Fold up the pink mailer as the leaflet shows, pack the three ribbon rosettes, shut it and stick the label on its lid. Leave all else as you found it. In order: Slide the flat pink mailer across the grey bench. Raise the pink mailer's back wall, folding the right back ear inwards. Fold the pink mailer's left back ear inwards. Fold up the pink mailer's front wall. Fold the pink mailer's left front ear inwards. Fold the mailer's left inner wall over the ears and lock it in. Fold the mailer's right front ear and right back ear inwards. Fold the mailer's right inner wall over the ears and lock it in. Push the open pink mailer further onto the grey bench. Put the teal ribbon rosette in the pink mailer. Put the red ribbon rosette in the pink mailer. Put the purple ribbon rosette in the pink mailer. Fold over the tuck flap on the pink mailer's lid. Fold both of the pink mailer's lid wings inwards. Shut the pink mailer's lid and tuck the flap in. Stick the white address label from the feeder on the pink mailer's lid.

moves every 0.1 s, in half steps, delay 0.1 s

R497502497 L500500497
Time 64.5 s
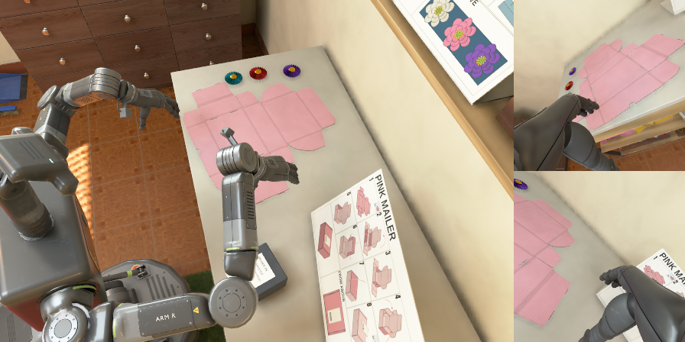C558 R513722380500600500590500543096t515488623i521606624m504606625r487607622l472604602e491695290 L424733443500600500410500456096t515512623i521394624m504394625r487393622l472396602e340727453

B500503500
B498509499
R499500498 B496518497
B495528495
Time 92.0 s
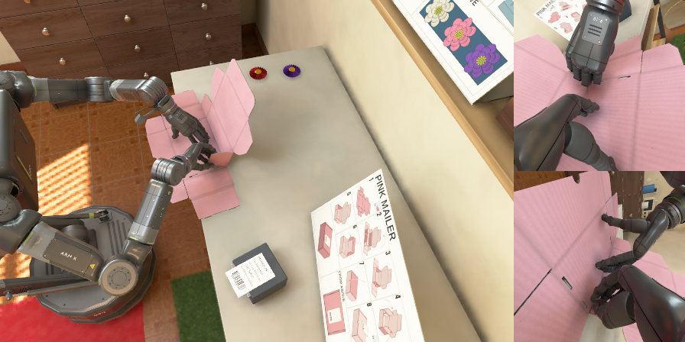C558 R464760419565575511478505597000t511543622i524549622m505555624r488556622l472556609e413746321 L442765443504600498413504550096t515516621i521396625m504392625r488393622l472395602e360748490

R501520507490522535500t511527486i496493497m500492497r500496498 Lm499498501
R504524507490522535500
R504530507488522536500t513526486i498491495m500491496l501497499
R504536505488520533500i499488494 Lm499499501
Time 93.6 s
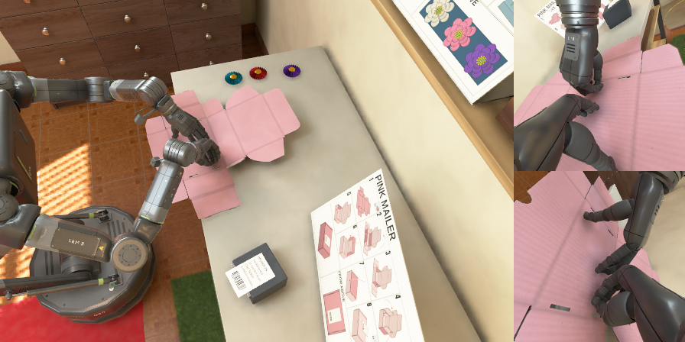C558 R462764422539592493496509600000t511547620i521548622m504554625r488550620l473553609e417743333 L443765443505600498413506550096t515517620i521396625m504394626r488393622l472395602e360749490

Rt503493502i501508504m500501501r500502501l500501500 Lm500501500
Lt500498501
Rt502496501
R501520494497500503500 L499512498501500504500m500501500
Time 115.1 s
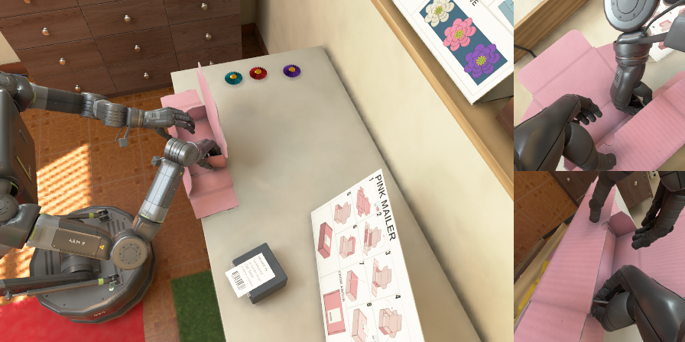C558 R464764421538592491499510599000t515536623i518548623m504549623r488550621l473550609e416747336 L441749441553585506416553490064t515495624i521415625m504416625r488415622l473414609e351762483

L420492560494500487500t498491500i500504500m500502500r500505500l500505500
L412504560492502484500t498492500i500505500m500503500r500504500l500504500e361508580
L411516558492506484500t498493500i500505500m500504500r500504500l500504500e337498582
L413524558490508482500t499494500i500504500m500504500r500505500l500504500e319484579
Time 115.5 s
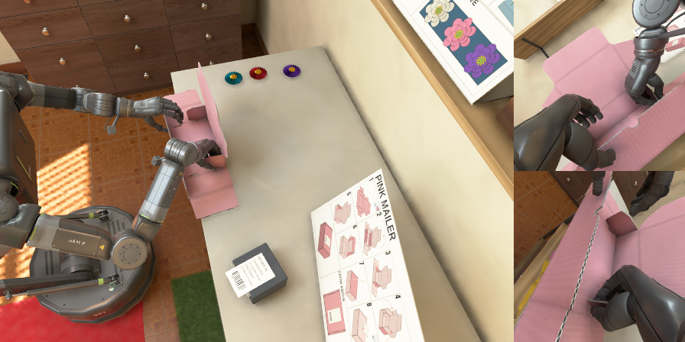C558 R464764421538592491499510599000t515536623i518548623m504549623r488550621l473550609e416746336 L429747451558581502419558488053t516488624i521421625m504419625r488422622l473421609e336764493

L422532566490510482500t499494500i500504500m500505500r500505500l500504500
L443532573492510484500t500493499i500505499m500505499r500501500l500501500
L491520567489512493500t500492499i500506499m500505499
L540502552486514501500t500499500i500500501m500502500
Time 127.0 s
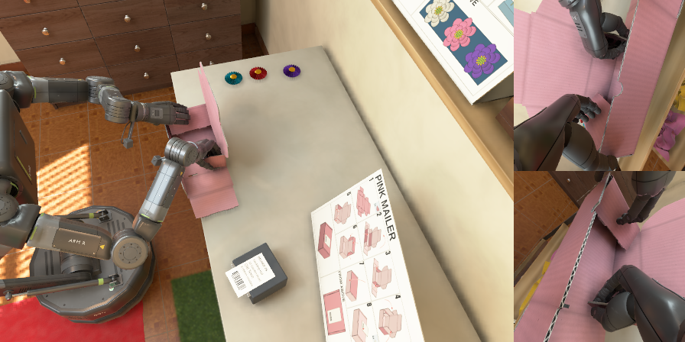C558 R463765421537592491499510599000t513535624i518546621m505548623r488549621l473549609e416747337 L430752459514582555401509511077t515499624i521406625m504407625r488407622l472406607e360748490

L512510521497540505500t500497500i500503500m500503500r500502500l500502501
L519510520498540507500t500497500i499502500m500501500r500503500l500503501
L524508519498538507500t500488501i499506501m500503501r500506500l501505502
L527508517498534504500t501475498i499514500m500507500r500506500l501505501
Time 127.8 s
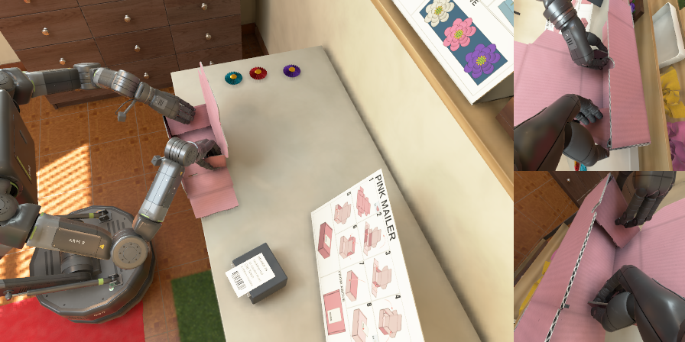C558 R463765421537592491499510599000t513535624i518546621m505548623r488549621l473549609e416747337 L436754465534585541419504558038t514473623i521421626m504418625r488414622l473412609e348744504

L536512506500530500500r500514500l500513500
L536516506501532502500t503483495i500504499m500504500
L534520506503532503500t502486496i500501500m500503500r500510500l500509500
L529522504504534505500t502491498i500497501m500500501
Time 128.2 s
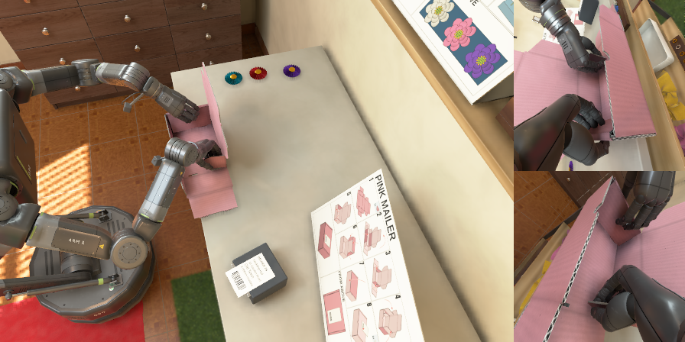C558 R464765421538592491499511599000t513535624i518546621m505548623r488548621l473549609e416746337 L441755467541585534433503574022t515470622i521436623m504431623r488427622l473425609e348742506

L524524501505534506500t501495500i500495502
L522524498506534508500t501498500m500499501
L519524498508532509500t501498500r500499500
L518526500510524512500t501498499i500499500m500499500r500500499
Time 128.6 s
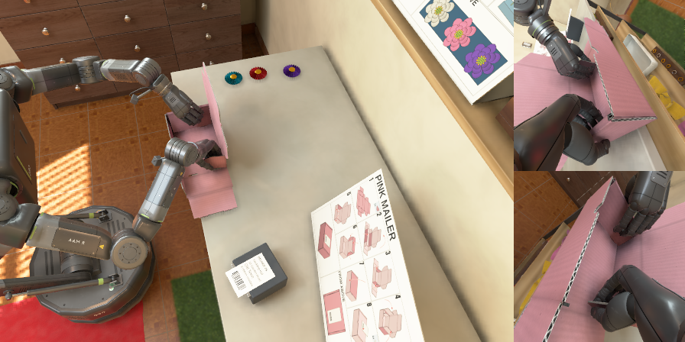C558 R464765421538592491499510599000t513535624i518546621m505548623r488548621l473549609e416747337 L446759468545585528452497587027t515472624i521430625m504431624r488433622l473430609e350739506

R498546491495500504500 L515526503512514518500t500493499i500501500
L510522502511506514500t501482495i500507498m500503499
L504514502506502508500t503472489i499514496m500507498
Lt503471488i499515496
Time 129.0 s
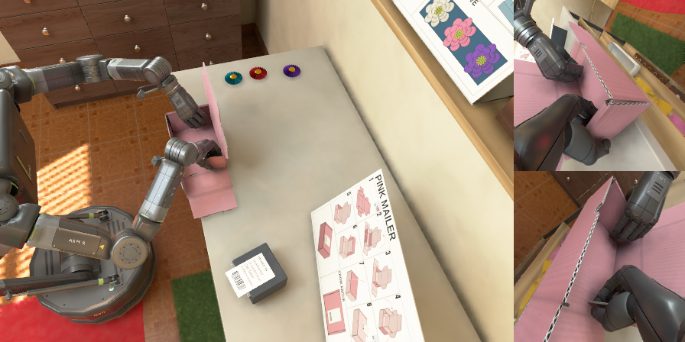C558 R464765421538592490499511599000t513535624i518546621m505548623r488548621l473549609e416747337 L447762469540587529463486592025t515470623i521430625m504431624r488433621l473430609e356736503

L504510499t503472489i500517496m500508498r500502500l500502500
L503508500486500496500l500503500
L503506500474500490500
R498546494 L502506499477500491500t503473489i499513497m501507499r500504500l500504500
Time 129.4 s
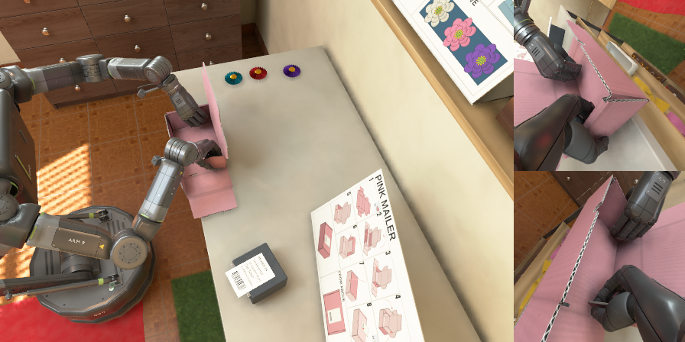C558 R464765421538592490499511599000t513535624i518546621m505548623r488548621l473549609e416747337 L447762470539588528463488592015t515466622i521436624m504436623r488434621l473432610e355736504

Li499513496m501507498l500504500
L505506491496500498500m500508498r500504500l500504500
L507506489496500498500t504477490i499511496m500507497r500503500l500503500
L505506491484502493500t504476489m500506498r500503500l500503500
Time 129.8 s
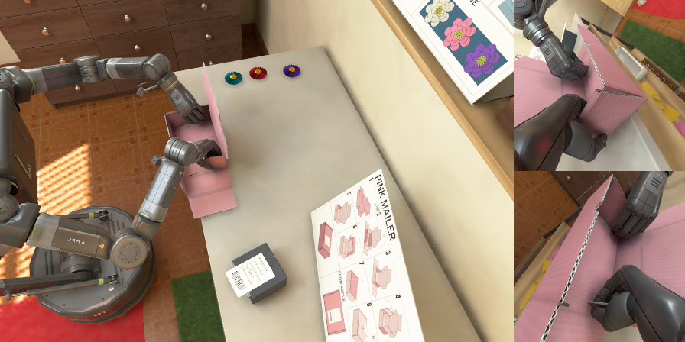C558 R464765421538592490500511599000t513535624i518546621m505548623r488548621l473549609e416747337 L447762471543588519462498593005t515461621i521442623m504440623r488438621l472437610e351739505

L505506493471502487500
L503506495475500489500i500507498r500504499l500502499
L505506493486500493500
L505506491484498487500t505476489r501505498l501505499e466518510
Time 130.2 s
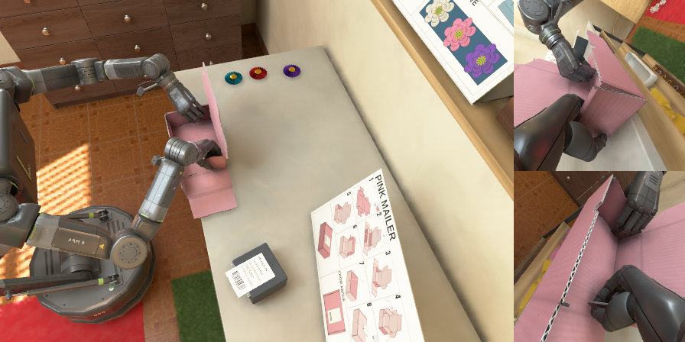C558 R464765421538592490500511599000t513535624i518546621m505548623r488548621l473549609e416747336 L447762471548587507463513592004t514461621i520443623m504441623r487439622l472437610e347742506

L504506492475498479500i500506498l501504499
L505504493479498481500t505476490
L505504493t506476490i500504498l501506498
Lm500505498
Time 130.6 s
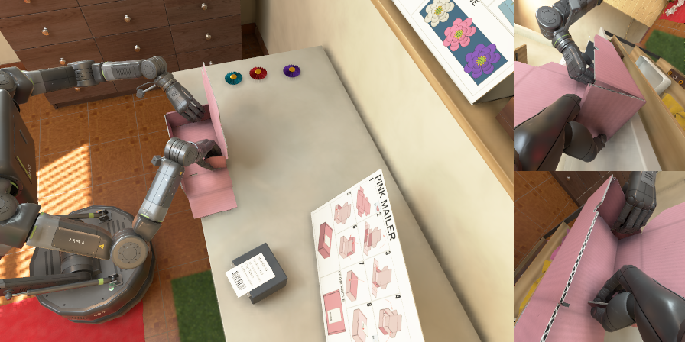C558 R464765421538592490500511599000t513535624i518546621m505548623r488548621l473549609e416747336 L447762471556583499465525590004t513462621i521444623m504441624r488438622l472433610e343745507

Ll500507499
Lt507476490l500506499
L505506491500496490500i500504499r500507497
L504508489507492476500l500507499
L503514487517490470500
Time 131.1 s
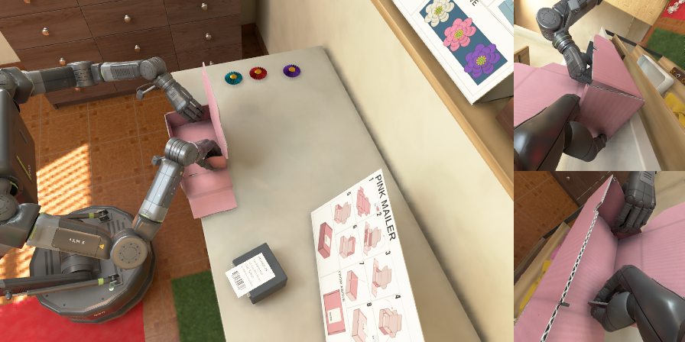C558 R464765421538592490500511599000t513535624i518546621m505548623r488548621l473549609e416747337 L447762471559581501465525590005t513462622i521444623m504441624r488438622l472433610e342746507

L504520486529492476500i499503499
L504530486537496485500t506474489
L506540485541498493500t504473487i499509496r500505498
L504544486535500495500
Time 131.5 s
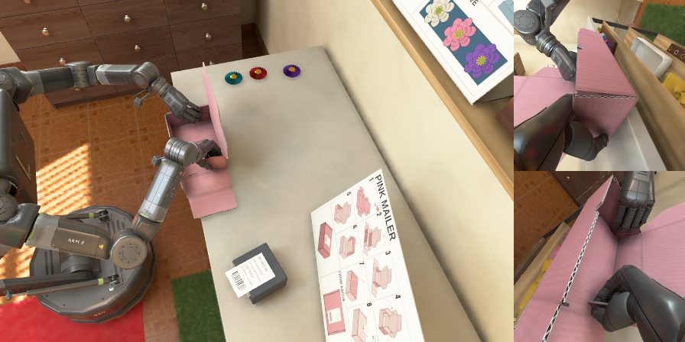C558 R464765421538592490500511599000t513535624i518546621m505548623r488548621l473549609e416746337 L447762471566572521463507593005t516463622i520444623m504441624r487440621l472438609e340746507

Ll500503499
L505542491
hold
hold
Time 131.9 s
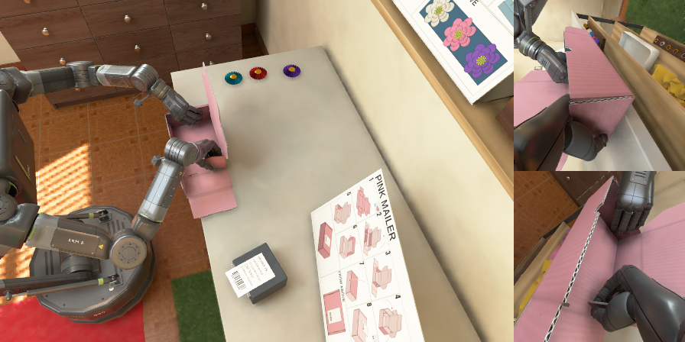C558 R464765421538592490500511599000t513535624i518546621m505548623r488548621l473549609e416746337 L447762471566571526463500593004t515462622i520444623m504442623r487441621l472440609e342746507

R498530494
R498518494t504525490i502493497m500497498
R499516496t501509498i501497499m500499499r500499500
R499516496t500499500i500500499m500500499r500501500
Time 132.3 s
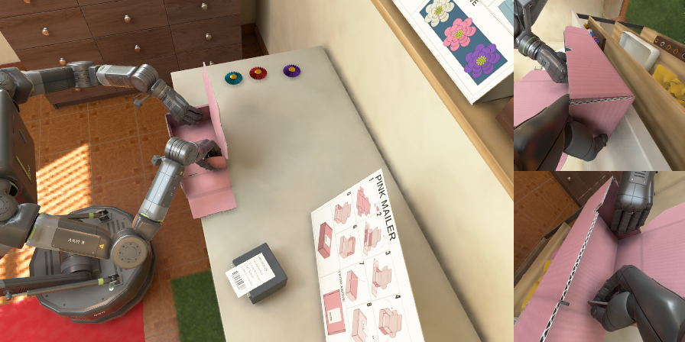C558 R463764420537592489499512599000t514535624i519547622m505548624r488548621l473549609e416746337 L447762471566571526463500593004t515462622i520444623m504442623r487441621l472440609e342746507

Rt499499500m500501500l500502500
Rt500499499i499502500m500502500r500503500l500503500
Rt500499499i499503500m500503500r500503500l500503500
Rt501496500i499509502m500508501r500508500l499507500
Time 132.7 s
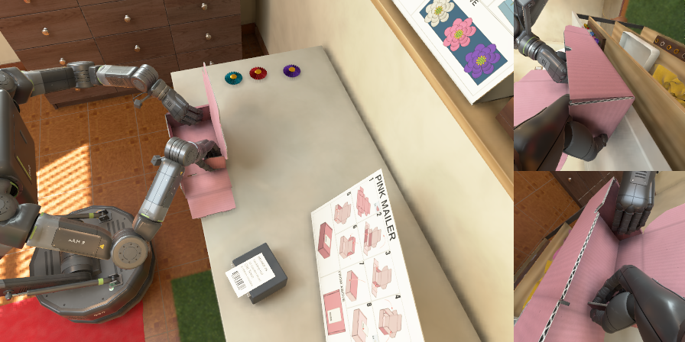C558 R463765420537592489499512599002t512531624i518547621m505550623r488550621l473552609e416746337 L447762470566571526463500593004t515462622i520444623m504442623r487441621l472440609e341746507

Rt502494500i500517504m500513502r500510500l499514500
Rt503495501i502522506m499512502r500509500
Ri502525506r499509501l500509501
R501512502t502498500i503527505m499505500r499507501l500505500
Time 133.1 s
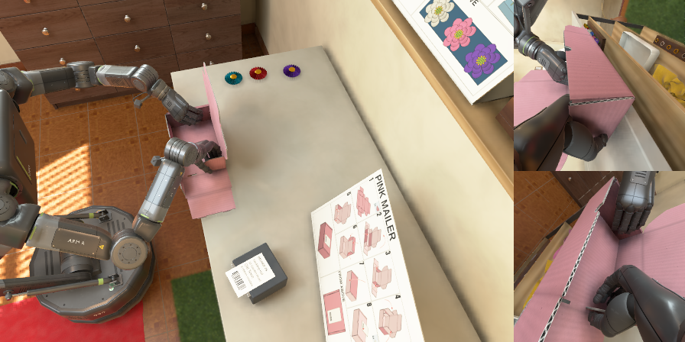C558 R463764420537592489499512599018t514525624i519553621m504563625r488561621l472565609e416746336 L447762470566571526463500593004t515462622i520444623m504442623r487441621l472440609e341746507

R498504501t502494500i505534504m500508500r499509501l500508500
R497490500t501498500i506530504m500503500r500503500l500503500 L504538492
R493464498t501494499i506530501m500506500r500507500l500507500 L505532493
R491438495t500495499i504519499m500504500 L503522495
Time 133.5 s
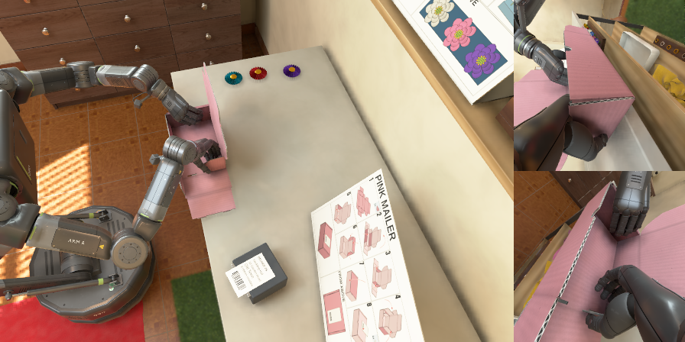C558 R462761420536593489499512599043t516520624i525587626m504569625r487570622l472572609e417745337 L447762470566571526463500593004t515462622i520444623m504442623r487440621l472440609e341746507

R485416491t500489499i498503499m500510500r500510500l500509500 L502512499502500496500
R484420484501502502500t499490499i495491500m500508500r500508500 L503504500500500500500
R492444475505514506500t499490500i496493501m500511500r500511500l500511500 L506502501
R502472465509526511500t499490501i498502501m500513500r500513500l501510500 L510502502500504497500
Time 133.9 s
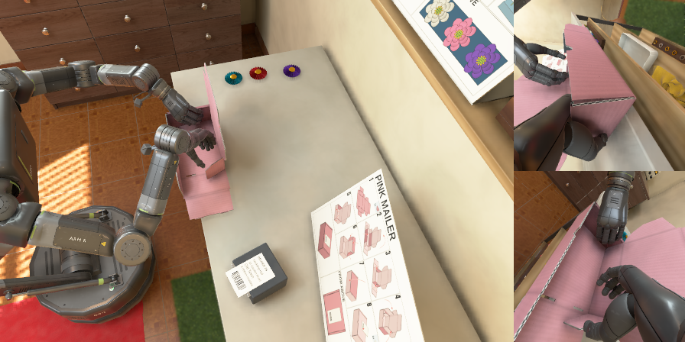C558 R460745417535593489502511599060t516508623i522586625m504580625r487581622l472583609e420739336 L448762471565572526464499593004t515461622i520443623m504441624r487440621l472440609e342745507

R507490458512534511500t499488501i499511501m500516500r500516500l501511498 L511504501499506496500
R508494457512534511500t500488501i499513500m500515500r500515500l500510497 L514502501499510496500t504472487i500514495m500507498
R510496458513534513500t500493500i500508500l499509496 L512504498500508497500
R510494458513536513500l499506497 L510506500500506497500
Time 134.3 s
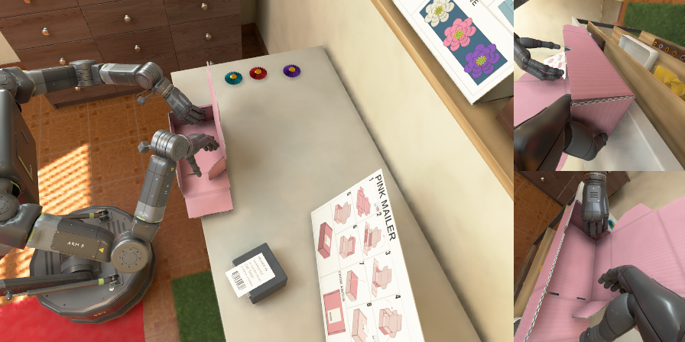C558 R461743409525596490525503597091t515493625i521600626m504599625r487600622l473596606e419740331 L450762471567571522469500595004t515461622i521443624m504441624r487440621l472440609e343744507

R511494457513536513500 L504516499
R511494457513534513500 L503526500500502500500
R511496457512534511500 L500536500
R508500457512534511500 L500544500
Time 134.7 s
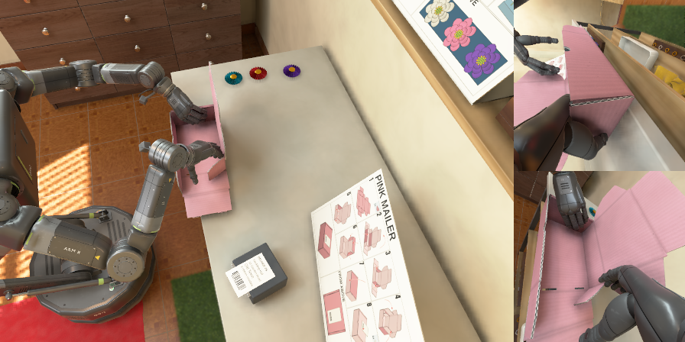C558 R462741402516599494545498590091t515494624i521600626m504600625r487600622l473597606e418741328 L451762471567571521470500595004t515461622i521443624m504441624r487440621l472440609e344744506

R506506457513534513500 L500546500
R504510458513534513500
R499518462511536514500
R496522464511536514500
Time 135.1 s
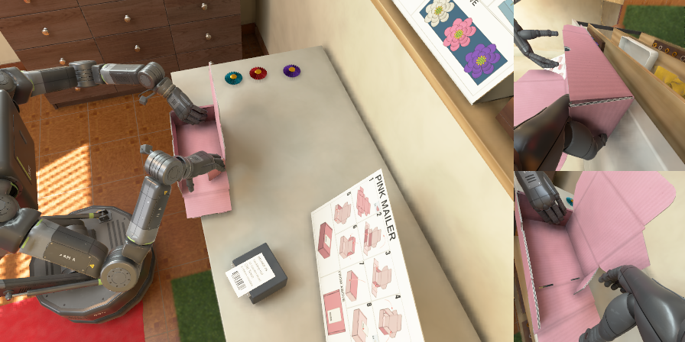C558 R462741394507600500565495576091t515494624i521600626m504600625r487600622l473597606e415744322 L451762471567571521470500595004t514461622i521443624m503442624r487440621l472440609e344744506

R492528468513534513500
R490532472512534511500
R485534476512534511500
R485534479511534514500
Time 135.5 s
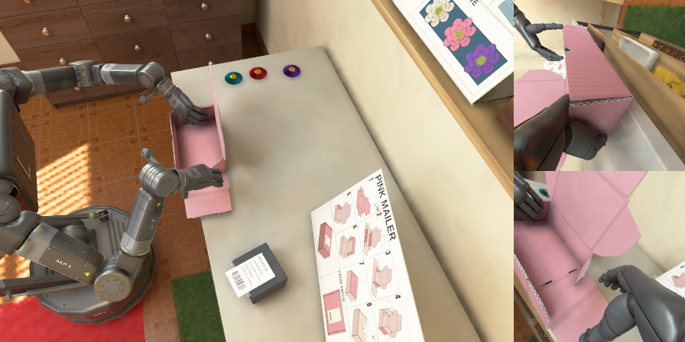C558 R459746388500600508582495557091t515494624i521600626m504600625r487600622l473597606e410749317 L451763471567571521470500595004t514461622i521443624m503442624r487440621l472440609e344744506

R486536480511534514500
R486536480512534511500
R489532483510528510500
R493524488506520508500
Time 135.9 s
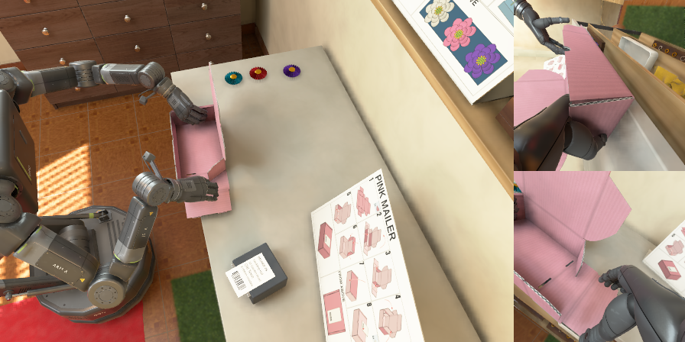C558 R455752384495598519594499534091t515494624i521600626m504600625r487600622l473597606e403756314 L451763471567571521470500595004t514461622i521443624m503441624r487440621l472440609e344744506

R498516494504510505500
hold
hold
R504504499
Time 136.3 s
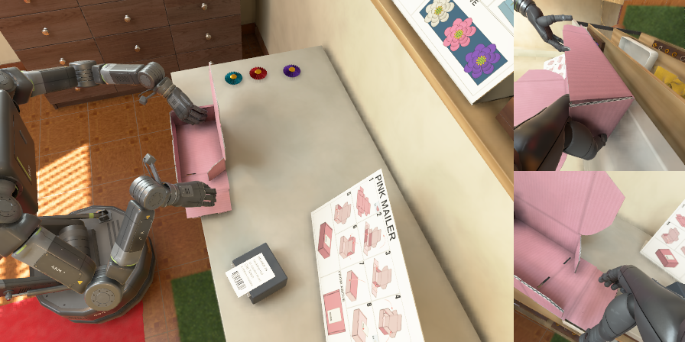C558 R454754383494598521595500530091t515494624i521600626m504600625r487600622l473597606e401758313 L451763471567571521470500595004t514461622i521443624m503442624r487440621l472440609e344744506

hold
hold
R504506499
R508508501
R510510502
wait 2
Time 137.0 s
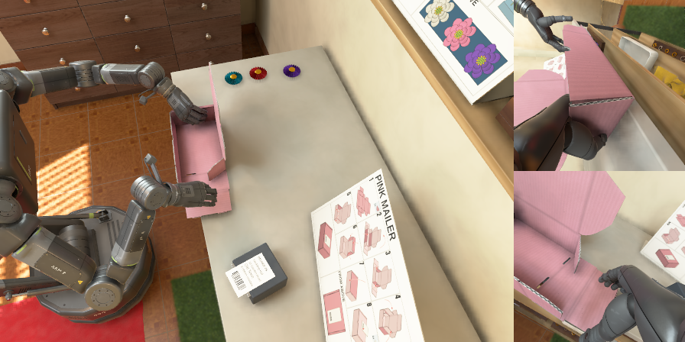C558 R455754384494598520595500530091t515494624i521600626m504600625r487600622l473597606e401758314 L451763471567571521470500595004t514461622i521443624m503442624r487440621l472440609e344744506

R500506503
R482510520500502500500
R466516541498504501500
R474516560500506503500
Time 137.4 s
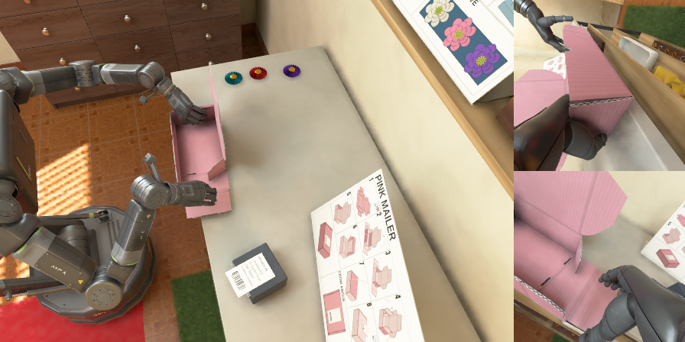C558 R454755385494598521596500530091t515494624i521600626m504600625r487600622l473597606e401758314 L451763471567571521470500595004t514461622i521443624m503442624r487440621l472440609e344744506

R501510567501506502500
R534508557500504500500
R557508547500504500500
R553506549500506500500
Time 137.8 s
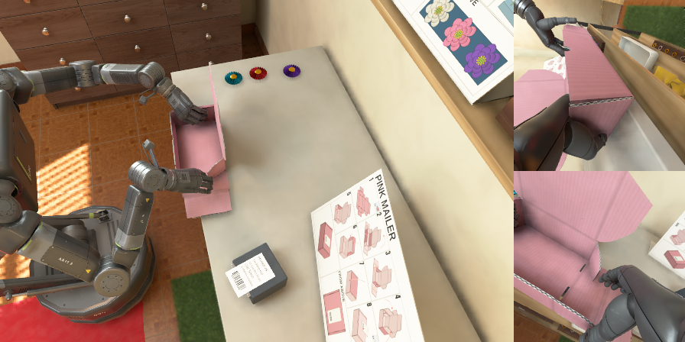C558 R452756397494598521597500526091t515493624i521600626m504600625r487600622l473597606e404759324 L451763471567571521470500595004t514461622i521443624m503441624r487440621l472440609e344744506

R534506563
R510504575500506500500
R494506575t502498500i500503499m500503500r500503500l499506497
R486506568t502494499i500506498m500506500r500506500
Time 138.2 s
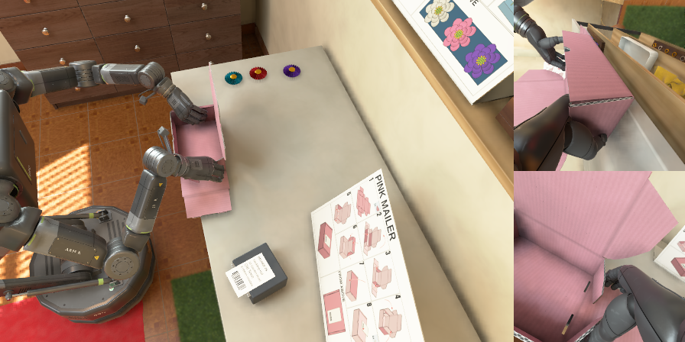C558 R459756409495598521597501523092t513493624i521600626m504600625r487601622l473597606e408757336 L451763471567571521470500595004t514461622i521443624m503442624r487440621l472440609e344744506

R487506563t504493498i502508498m500506500l499506497
R487504557t506494498i502507498l499505497
R489496550t506495499i502505498e511482545
R493460526t503493498i500503499m501506498r500503498l500504498e525462534
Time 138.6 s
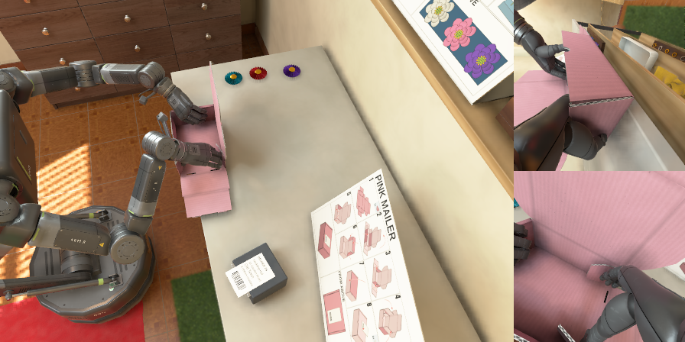C558 R456756423495598521598501522096t515488623i521608623m503604626r487606622l472602603e410755347 L451763471567571521470500595004t514461622i521443624m503442624r487440621l472440609e344744506

R498424494502502499500t501498500i500498501m501502500r501500500l500502499e542440510
R497426456501500492500t500499500m501502500e533452478
R494454427502500483500i500498501m500499500r500499501e514482447
R492476408501498473500t499501500m500499500
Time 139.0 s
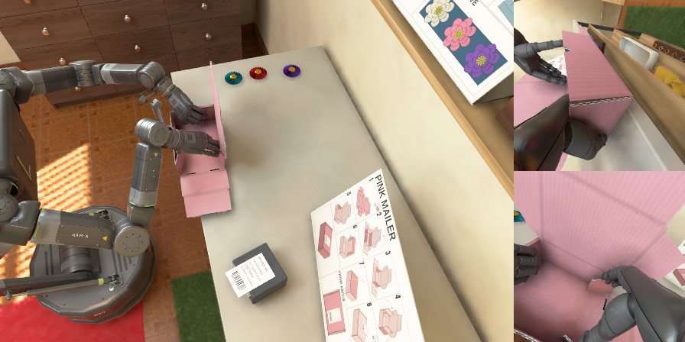C558 R454743420499598521598496522096t516486623i521607624m504607625r488607622l472604602e415748341 L451763471567571521470501595004t514461622i521443624m503442624r487440621l472440609e344744506

R489488408500498469500t499502500
R493510407500498466500t499501500
R498532406502498467500
R505554408502498467500
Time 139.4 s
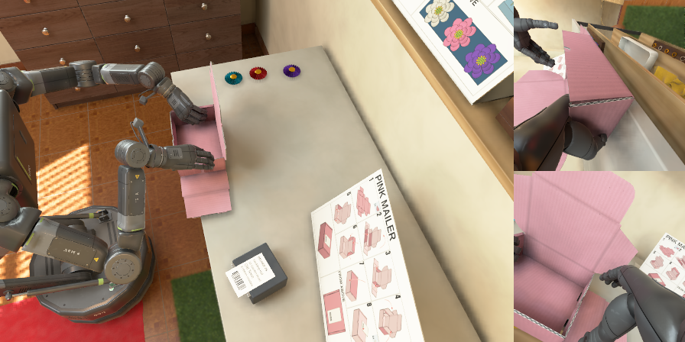C558 R453740404518596522595477522096t516488623i521606624m504606625r487607622l472604602e411751325 L451763471567571521470500595004t514461622i521443624m503441624r487440621l472440609e344744506

R506566412500498466500
R496574420500498466500
R483576429502498465500
R460576448502498465500
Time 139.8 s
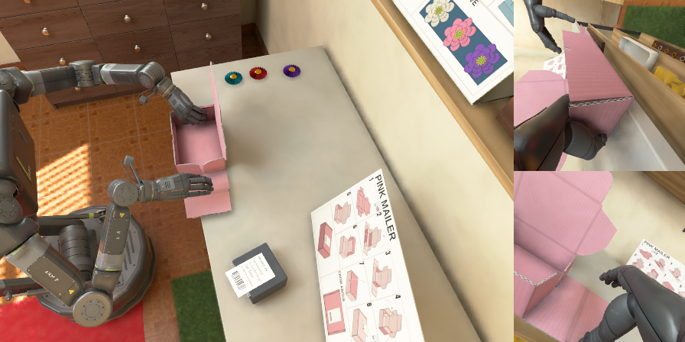C558 R453751386540589523586455523096t515488623i521606624m504606625r487607622l472604602e394756299 L451763471567571521470500595004t514461622i521443624m503442624r487440621l472440609e344744506

R442576465500498466500e391526450
R432576473500498466500e387532469
R437570477502498467500e388532483
R462548485501500479500
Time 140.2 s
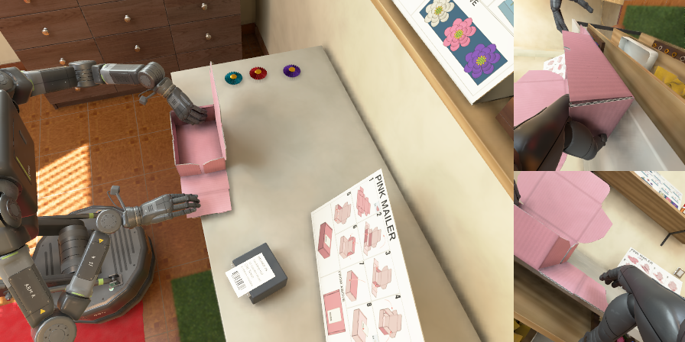C558 R441766378562574525570433524096t515488623i521606624m504606625r487607622l472604602e365760284 L451763471567571521470500595004t514461622i521443624m503442624r487440621l472440609e344744506

R486522493
hold
hold
hold
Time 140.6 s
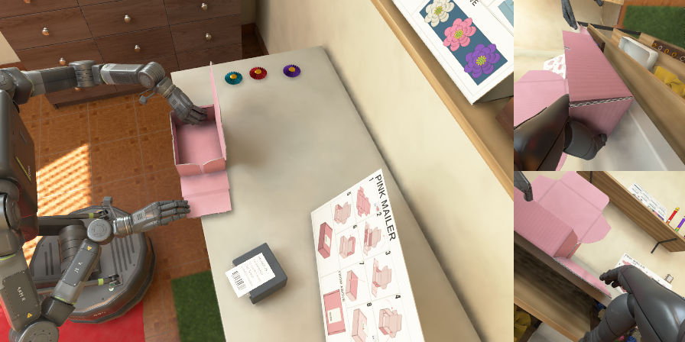C558 R437769377567570525565428524096t515488623i521605624m504606625r487607622l472604602e360761283 L451763471567571521470500595004t514461622i521443624m503441624r487440621l472440609e344744506

hold
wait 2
R483526496505502491500 L502544496
R467546491509504480500 L502544493
R465570492511504473500e397542535 L502544493
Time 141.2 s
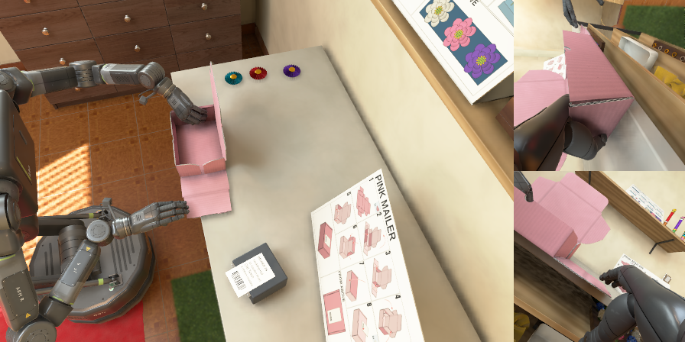C558 R435772376570566526563425522096t515488623i521605624m504606625r487607622l472604602e358762284 L451763471567571521469500595004t514462622i521444624m503442624r487440621l472440609e344744506

R485574497508504472500e427540544
R515570506504502483500
R542550510
R561526512
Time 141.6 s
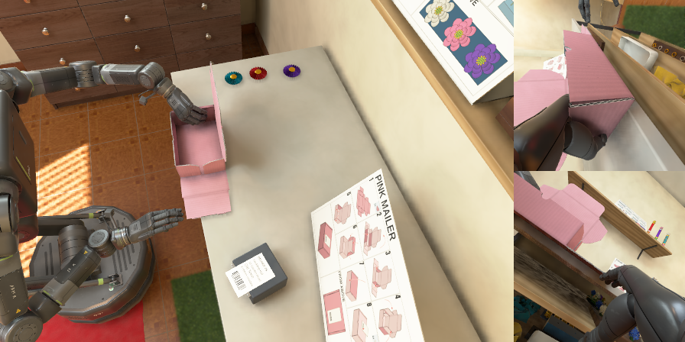C558 R435785377580553527551415517096t515488623i521605624m504606625r487607622l472604602e345769291 L451763471567571522469500595004t513462623i521444624m503442624r487440621l472440609e345745506

R564504512t500503501i500497501m500497500r500497500l500498501
R549464503504496507500m500496500r500496500
R527428498507492515500t500506502m500498500r500498500e542480479
R505406509512490521500i500499500r500496500l500499501e557470469
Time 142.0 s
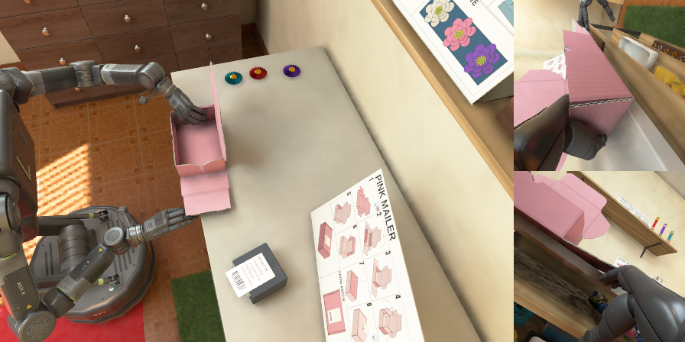C558 R444778378577556530554417516096t515491624i521602626m504603625r488603622l472602603e352769292 L451763471567571521470500595004t513462623i521444624m503442624r487440621l472440609e345745506

R493410526515492524500t500510502i500498500m500499500r500495500l500496502e569476487
R485428541514500527500t500520502i500493501m500495500
R482444544513512525500t500522502i500494502m500495501
R485462541512524521500t501527499i500491501m500493500r500499500
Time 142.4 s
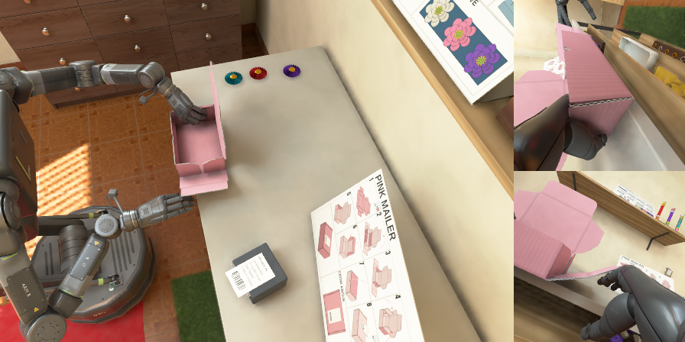C558 R442763384568564537565425510075t515506626i521593628m504599625r488599622l472599605e362766290 L451763471567571521470500595004t513462623i521444624m503442624r487441621l472440609e345744506

R489476537510532515500t501521498i500492501m500494500r500498500l500499501
R495484535507536512500t501516497i500492500m500493500r500497500l500498501
R498486535507538512500t499483499i501501497m500491500r500488500l500490504e504556652
R497484544510538510500t499473500i501509496m500499500r500495500l500495502e506542658
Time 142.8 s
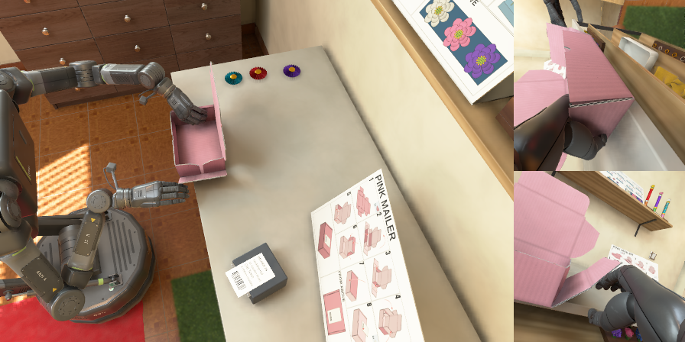C558 R439757391568569526573432490041t516530625i520582629m504591626r488596622l473597606e364778310 L451763471567571521470500595004t513462623i521444624m503442624r487441621l472440609e345744506

R496482552511534507500t499482499i501507495m500495499r500491500l500493502e518524651
R503478560512522508500t500489499i501507496m500502499r500501500l500501500e545502624
R514476561510506510500t500495500i501506498m500503500r500502500l500502499e561488593
R528480547508486509500t500495500l500503499e567478541
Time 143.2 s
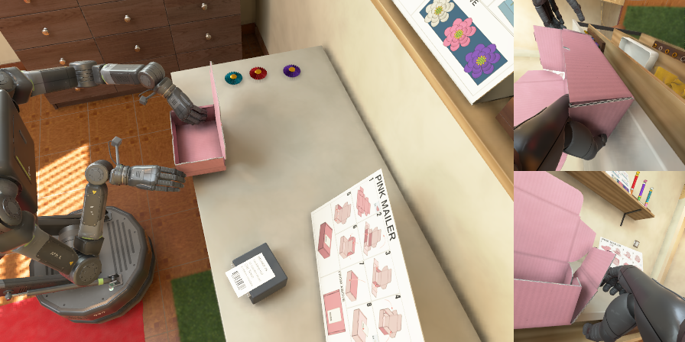C558 R438752402568571519573438470068t515506624i521590623m504588625r488589622l472591608e368783335 L451763471567571521470501595004t513462623i521444624m503442624r487441621l472440609e345745506

R534486532502470509500t500499500i500502500m500501500r500501500l500499500e570474500
R539488519495464509500i500499501l499502500e566470479
R537492516492464509500e555472486
R526496510492476506500i501498502e533482499
